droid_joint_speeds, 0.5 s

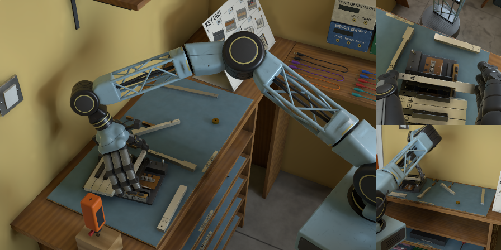R joints 1 65 58 66 -38 101 -69, 692 317 97, -47 -19 -86, -51 86 8, 152, tips 0 -100 171, 30 94 176, 0 97 174, -30 99 173. Torso joints 445. Camera -124 1021 1223, 49 -57 -67, -76 -65 0

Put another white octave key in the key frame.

[-0.05, 0.07, -0.03, -0.10, 0.01, 0.08, -0.05, 0.00, 0.000, 0.002, 0.001, 0.000, -0.003, 0.001, 0.000, -0.002, 0.001, 0.000, -0.002, 0.002, 0.000]
